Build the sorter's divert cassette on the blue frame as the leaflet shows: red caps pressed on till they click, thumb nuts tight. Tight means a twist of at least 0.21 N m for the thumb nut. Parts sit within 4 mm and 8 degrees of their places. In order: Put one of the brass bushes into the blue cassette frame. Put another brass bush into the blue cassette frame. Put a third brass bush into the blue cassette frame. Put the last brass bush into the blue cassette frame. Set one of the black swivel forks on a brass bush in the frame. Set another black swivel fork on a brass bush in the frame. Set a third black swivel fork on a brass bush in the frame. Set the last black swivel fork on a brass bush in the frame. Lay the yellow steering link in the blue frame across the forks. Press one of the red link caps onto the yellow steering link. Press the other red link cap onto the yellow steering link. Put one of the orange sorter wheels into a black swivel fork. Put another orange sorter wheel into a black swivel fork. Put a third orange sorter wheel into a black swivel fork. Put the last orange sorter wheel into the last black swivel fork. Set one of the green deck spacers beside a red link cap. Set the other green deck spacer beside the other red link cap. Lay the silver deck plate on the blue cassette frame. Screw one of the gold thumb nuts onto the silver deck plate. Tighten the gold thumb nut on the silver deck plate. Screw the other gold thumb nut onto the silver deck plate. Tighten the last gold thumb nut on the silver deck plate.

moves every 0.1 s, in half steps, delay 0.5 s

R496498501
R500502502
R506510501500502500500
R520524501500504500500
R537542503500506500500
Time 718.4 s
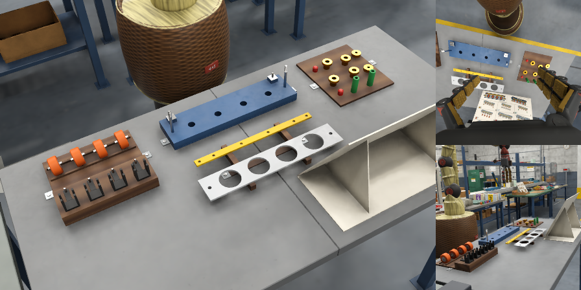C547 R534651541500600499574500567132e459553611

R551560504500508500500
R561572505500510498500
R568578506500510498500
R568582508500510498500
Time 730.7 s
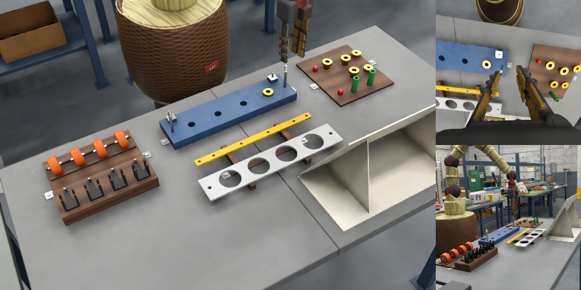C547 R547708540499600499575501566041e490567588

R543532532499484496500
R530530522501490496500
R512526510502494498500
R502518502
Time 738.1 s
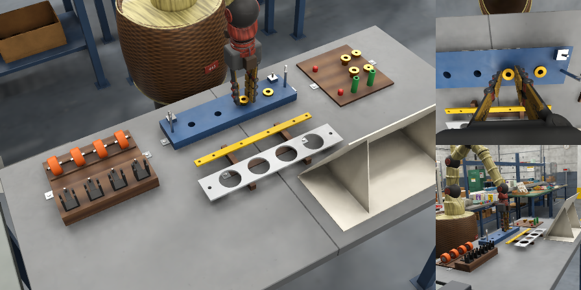C547 R507729515500600500588500547030e478574568

hold
hold
hold
hold
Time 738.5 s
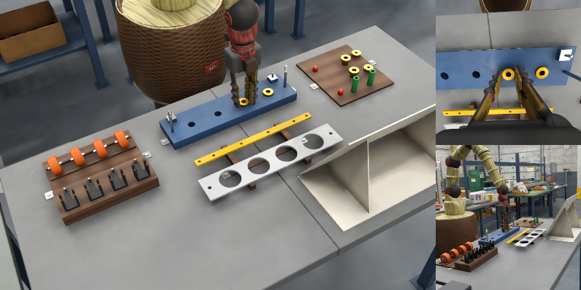C547 R507730515500600500588500547030e479575568

hold
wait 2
R500492502
R500480502
R509462505
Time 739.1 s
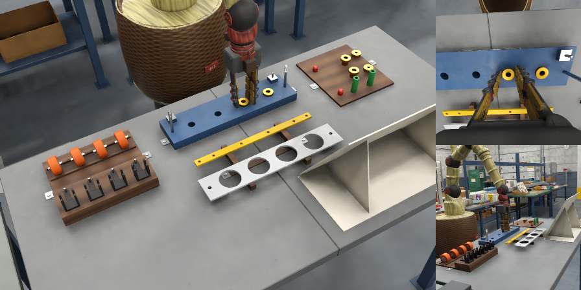C547 R507731515500600500588500547041e479575568

R520444509
R541434516
R564432525
R582436532
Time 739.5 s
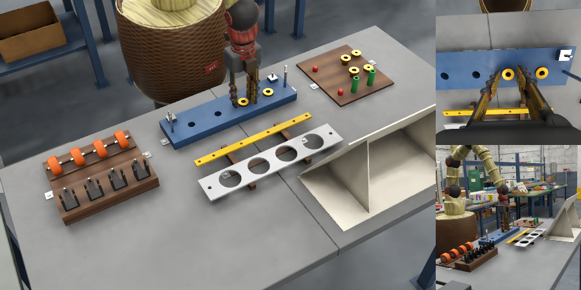C547 R507729515500600500588500547041e478574569

R590436533
R594446536
R599458538
R603478539
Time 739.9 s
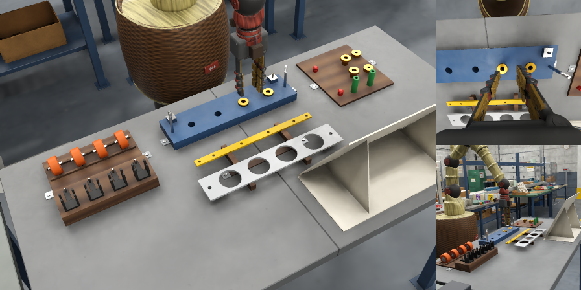C547 R515718518500600499588500547041e478569577

R607498538
R607516540
R605528541
R603532539
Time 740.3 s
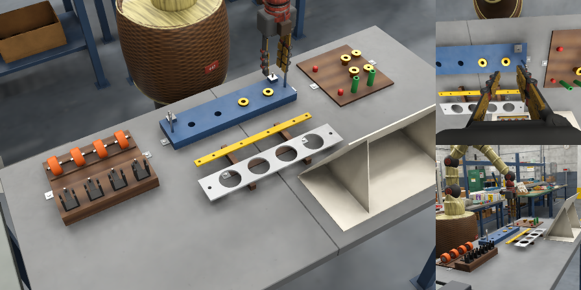C547 R534707525500600499588501547041e483566583

R601534537
R601534537
R599534538
R592532535
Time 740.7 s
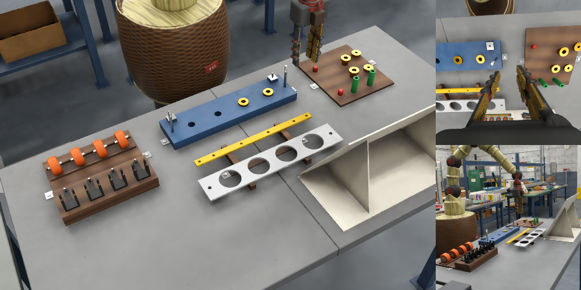C547 R556709533499600499588501547041e495570583

R581528530
R564526523
R543530516
R524530511500500498500
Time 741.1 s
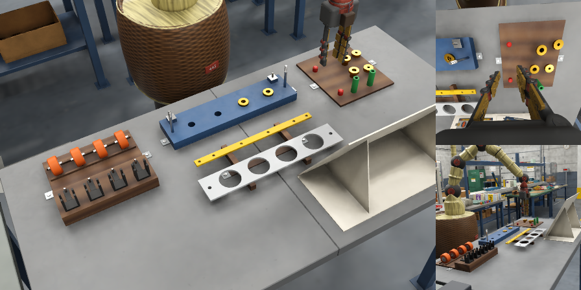C547 R577716541499600500588501547041e509578583

R509524505
R500512502
R496504501
hold
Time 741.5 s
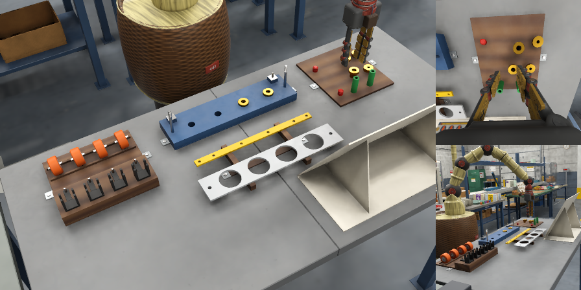C547 R592722546499600500588501547041e519585583

hold
R498498500
R498500500
R498508500
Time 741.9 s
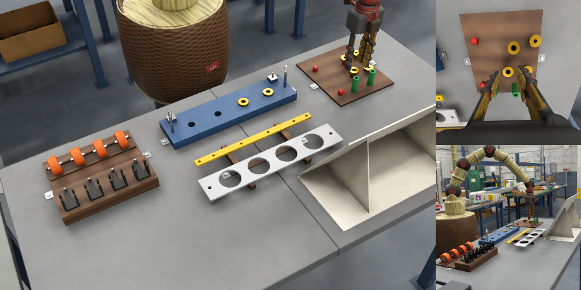C547 R593726547500600500588500547041e521588583

R498516500
R496518501
R498514498
R498506498
hold
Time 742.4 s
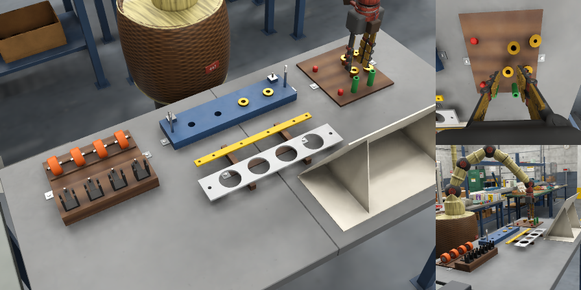C547 R593727547500600500588500547041e521588582

hold
hold
hold
hold
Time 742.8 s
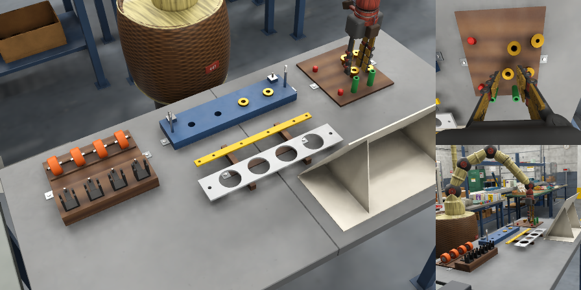C547 R593730547500600500588500547041e523590582

R496496501
hold
hold
hold
R496496501500500500482
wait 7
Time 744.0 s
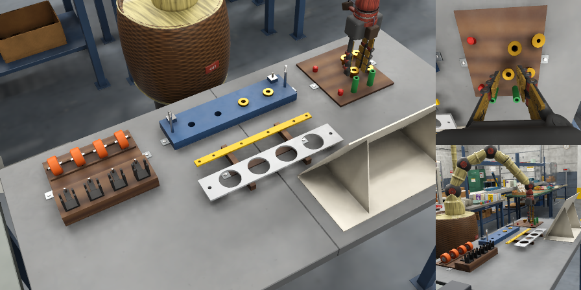C547 R593731547500600500588500547041e523590582

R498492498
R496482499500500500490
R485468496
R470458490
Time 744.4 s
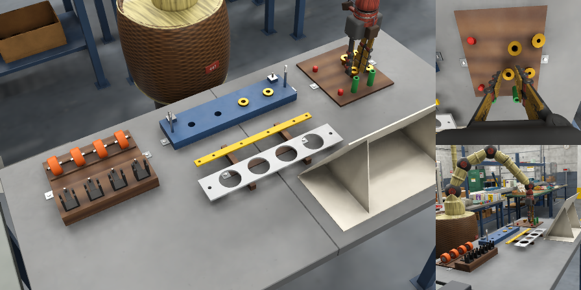C547 R593731547500600500588500547030e523590582

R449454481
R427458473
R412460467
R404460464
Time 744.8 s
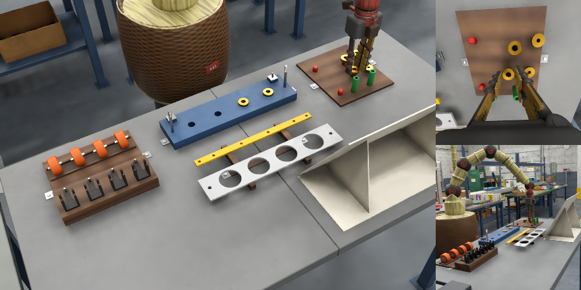C547 R592728546500600500588501547031e521588582

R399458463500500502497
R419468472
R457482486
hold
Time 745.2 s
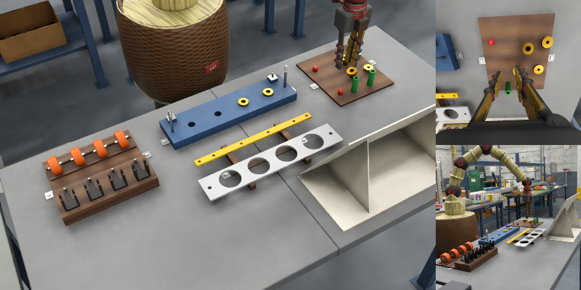C547 R579720541501600500588500547026e511580582

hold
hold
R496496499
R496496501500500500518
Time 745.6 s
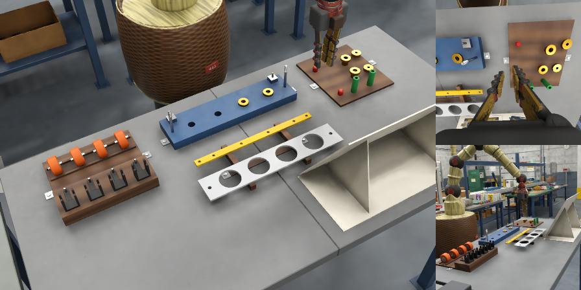C547 R564714535501600500588499547023e500574582

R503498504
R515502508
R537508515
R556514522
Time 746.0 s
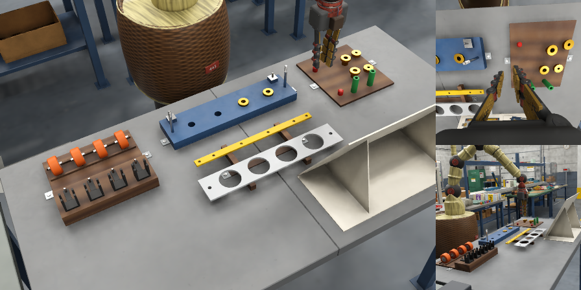C547 R565714535500600500588501547023e501574582

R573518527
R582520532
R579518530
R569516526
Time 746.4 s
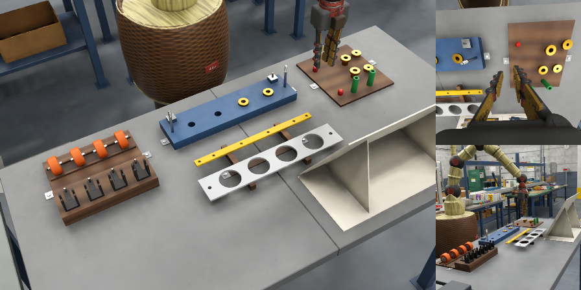C547 R568715537499600500588501547033e503576582

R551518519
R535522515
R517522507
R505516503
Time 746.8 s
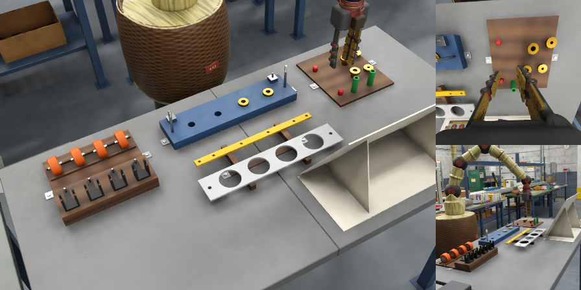C547 R584720543499600500588501547041e514582582

R498508500
hold
R498496500500500498500
hold
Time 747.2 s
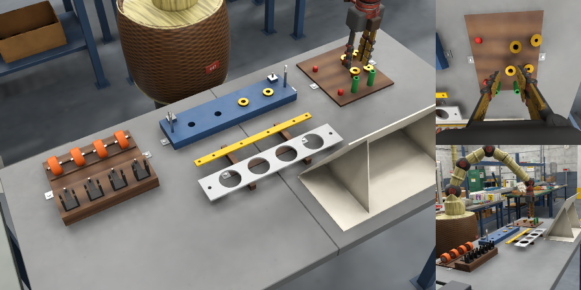C547 R593724546499600500588501547041e520587582

hold
R498508500
R498518500
R496522501
